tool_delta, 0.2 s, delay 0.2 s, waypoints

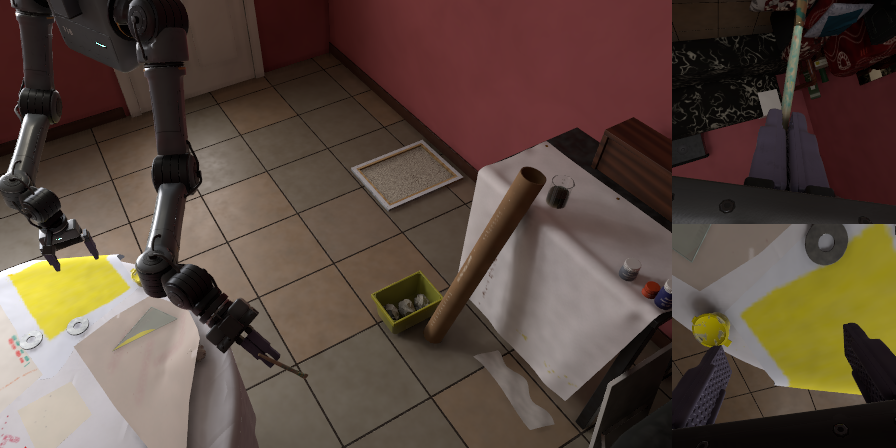R -767 1151 987, 5 100 -2, -94 4 -35, 94. L -158 933 541, 74 48 -47, 66 -42 62, 6. Base. Camera 1344, -3 72 69, 100 4 0

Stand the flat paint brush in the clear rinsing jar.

R500500500 L500500500500500500497 B521523539
